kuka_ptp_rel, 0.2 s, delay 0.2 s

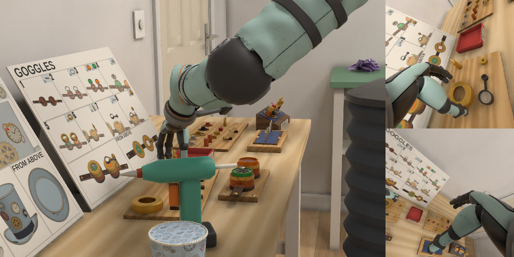R joints 123 43 -92 116 -124 89 -105, 405 2 407, 0 0 -100, 100 0 0, 81, tips 13 -10 103, 18 89 104, 3 90 105. L joints 32 44 -49 93 49 -56 45, 487 187 44, 0 0 -100, -92 39 -1, 63, tips 13 -2 105, 20 -77 106, 5 -77 106. Torso joints 362. Camera -214 1082 374, 57 -79 -22, -81 -58 -3

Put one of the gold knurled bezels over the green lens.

L: PTP_REL {A1 -0.04, A2 -0.22, A3 -0.05, A4 -0.48, A5 0.05, A6 0.16, A7 -0.02}
